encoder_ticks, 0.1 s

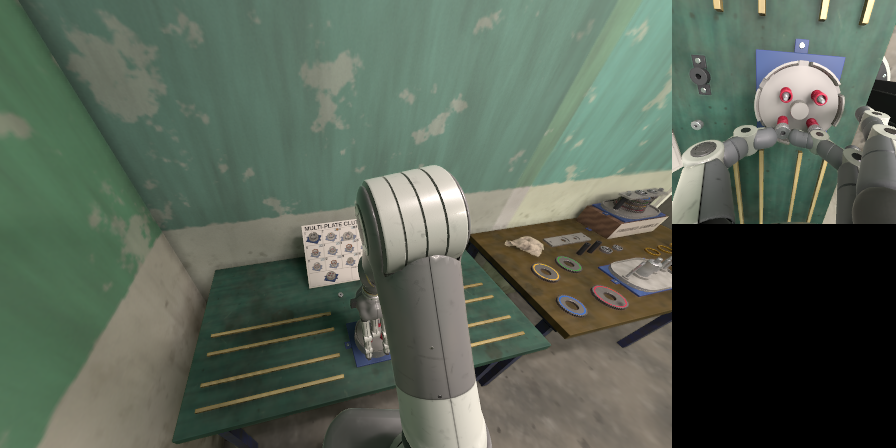R joints -32 24 -25 133 14 31 146, 439 62 98, 0 0 -100, -97 -26 0, 13, tips 0 -20 159, 30 101 173, 0 16 160, -30 101 173. Torso joints 803. Base. Camera 26 159 864, 78 2 -63, 3 -100 0
1681,2318,1762,3561,2209,2403,3714,13,0,-20,159,30,101,173,0,16,160,-30,101,173,803,0,0,2048

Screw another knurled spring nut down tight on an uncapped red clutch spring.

1715,2312,1798,3560,2177,2400,3601,21,0,-24,159,30,106,170,0,22,160,-30,106,170,803,0,0,2048
